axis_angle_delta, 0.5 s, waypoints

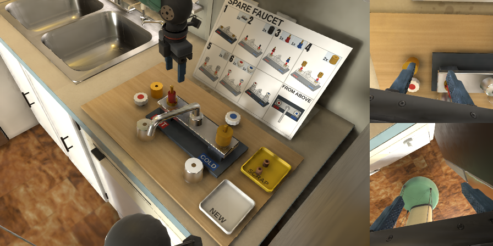R 467 -275 981, 0 0 -100, 0 -100 0, 110. L 795 181 1040, 0 0 -100, 1 -100 0, 60. Base. Camera 451 -398 1575, 37 54 -75, 85 -53 3

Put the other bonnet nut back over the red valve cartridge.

right position: 0.0 0.1 0.1; rotation: -0.95 -0.30 0.07 0.1
left position: -4.4 5.2 -5.7; rotation: -0.01 0.00 1.00 12.3
base: 0.0 0.0 0.0
